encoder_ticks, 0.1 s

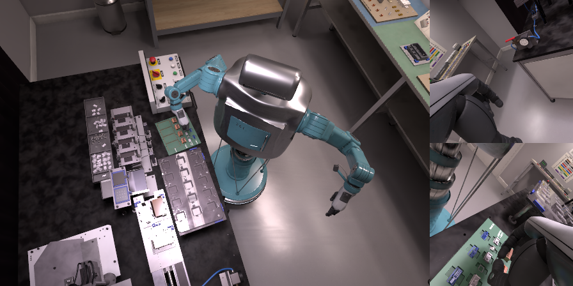R joints -50 11 44 129 77 -78 -81, 126 -355 226, 0 0 -100, 61 79 0, 0, tips 19 36 106, 19 55 108, 7 44 67. L joints -29 37 67 139 72 -92 -2, 265 465 424, 0 0 -100, -100 -1 0, 39, tips 15 -10 124, 15 -84 125, 6 -44 74. Torso joints 319. Base. Camera 798 84 1634, -42 -15 -89, -45 89 6
1478,2173,2546,3521,2930,1157,1121,0,19,36,106,19,55,108,7,44,67,1715,2468,2810,3626,2862,1003,2030,39,15,-10,124,15,-84,125,6,-44,74,319,0,0,2048

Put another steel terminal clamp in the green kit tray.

1487,2166,2521,3488,2912,1175,1094,1,19,39,105,19,53,107,7,44,67,1715,2468,2810,3626,2862,1003,2030,39,14,-9,124,15,-83,125,6,-44,74,319,0,0,2048
